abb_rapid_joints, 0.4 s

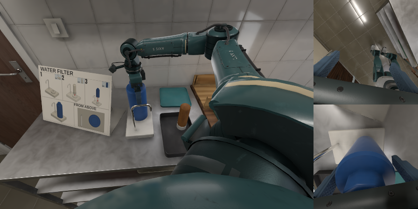R joints 104 61 -110 94 -84 82 153, 477 -353 181, 0 0 -100, 85 -53 0, 110. L joints -16 136 36 76 132 -109 15, 402 377 521, 0 0 -100, 0 -100 0, 110. Torso joints 473. Base. Head -48 43. Camera 85 -62 556, 49 -54 -68, -74 -67 0
T_ROB_R: MoveAbsJ [103.8,61.0,-110.0,94.2,-84.1,81.9,153.4], vmax, fine, tool0;
T_ROB_R: g_MoveTo 109.9;
T_ROB_L: MoveAbsJ [-15.8,136.5,35.7,75.9,132.3,-109.3,14.9], vmax, fine, tool0;
T_ROB_L: g_MoveTo 110.0;
Set_torso [472.5];
Set_base [0.0,0.0,0.0];
Set_head [-47.9,43.0];

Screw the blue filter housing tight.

T_ROB_R: MoveAbsJ [109.5,61.0,-106.3,93.7,-80.9,90.5,153.0], vmax, fine, tool0;
Set_head [-47.8,43.0];
